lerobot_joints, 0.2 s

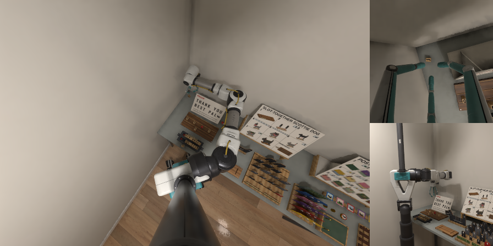R joints 81 43 -93 85 76 -77 -131, 693 -299 146, 15 -5 -99, -98 8 -15, 40, tips 0 -26 199, 23 13 199, -23 13 199. Torso joints 485. Base. Camera 31 -27 1144, 34 -11 -93, -31 -95 0
{"j1.pos": 81.2, "j2.pos": 43.1, "j3.pos": -92.6, "j4.pos": 84.7, "j5.pos": 75.6, "j6.pos": -76.6, "j7.pos": -131.1, "grip.pos": 23, "thumb_x.pos": 0.0, "thumb_y.pos": -26.1, "thumb_z.pos": 198.8, "index_x.pos": 22.8, "index_y.pos": 12.8, "index_z.pos": 199.1, "middle_x.pos": -22.9, "middle_y.pos": 12.9, "middle_z.pos": 199.3, "t1.pos": 485.3, "forward.pos": 0.0, "left.pos": 0.0, "turn_left.pos": 0.0}

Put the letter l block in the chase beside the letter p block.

{"j1.pos": 76.4, "j2.pos": 39.0, "j3.pos": -93.8, "j4.pos": 78.7, "j5.pos": 72.3, "j6.pos": -71.1, "j7.pos": -131.5, "grip.pos": 23, "thumb_x.pos": 0.0, "thumb_y.pos": -25.4, "thumb_z.pos": 198.8, "index_x.pos": 22.8, "index_y.pos": 12.8, "index_z.pos": 199.0, "middle_x.pos": -22.0, "middle_y.pos": 12.6, "middle_z.pos": 199.4, "t1.pos": 485.2, "forward.pos": 0.0, "left.pos": -0.3, "turn_left.pos": 0.0}
